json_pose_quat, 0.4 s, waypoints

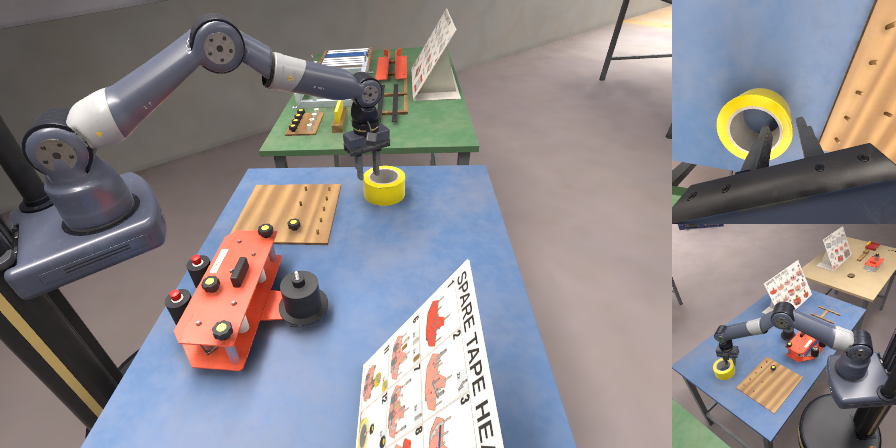R 686 -151 79, 0 0 -100, -99 17 0, 36. Base. Camera 159 -918 625, 38 70 -61, 84 -53 -9
{"arm": {"position": [0.686, -0.151, 0.079], "rotation": [0.000, -0.643, 0.765, -0.001], "gripper": 0.036}, "base": [0.000, 0.000, 0.000]}

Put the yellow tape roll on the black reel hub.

{"arm": {"position": [0.685, -0.151, 0.055], "rotation": [0.001, -0.643, 0.766, 0.000]}}
